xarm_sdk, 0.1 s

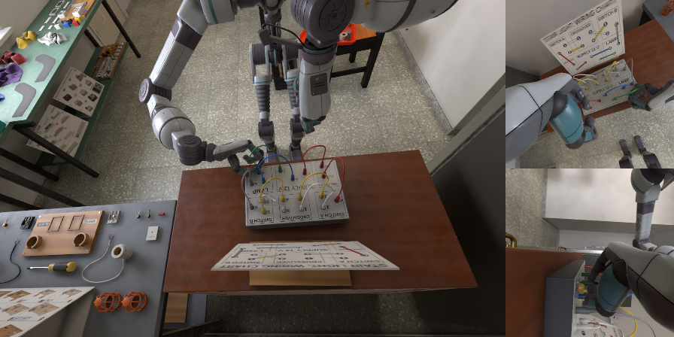R 626 -105 78, 61 65 -46, -62 75 23, 0, tips 22 42 132, 28 67 134, 9 56 78. L 599 41 324, -49 -9 -87, -86 -15 50, 8, tips 24 -38 133, 26 -78 136, 9 -54 93. Base. Camera 1030 -27 799, -49 -12 -86, 3 99 -16
right.set_servo_cartesian([626.0, -104.8, 78.5, 153.4, 59.3, -163.4])
right.set_gripper_position(0)
right.move_thumb(21.6, 42.1, 132.4)
right.move_index(27.9, 66.5, 134.3)
right.move_middle(8.8, 56.3, 78.4)
left.set_servo_cartesian([599.2, 40.8, 324.5, 150.2, -0.3, -80.0])
left.set_gripper_position(55)
left.move_thumb(24.2, -38.3, 133.2)
left.move_index(26.3, -78.3, 135.6)
left.move_middle(8.6, -54.5, 93.0)
base.move(0.0, 0.0, 0.0)

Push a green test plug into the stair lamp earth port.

right.set_servo_cartesian([628.0, -105.8, 67.5, 151.1, 58.6, -170.9])
right.set_gripper_position(1)
right.move_thumb(26.0, 57.8, 124.8)
right.move_index(30.6, 52.4, 125.9)
right.move_middle(8.9, 56.3, 78.3)
left.set_servo_cartesian([599.8, 40.8, 323.9, 150.2, -0.2, -80.0])
left.set_gripper_position(56)
left.move_thumb(24.5, -38.0, 133.1)
left.move_index(26.5, -78.1, 135.5)
left.move_middle(8.6, -54.7, 92.4)
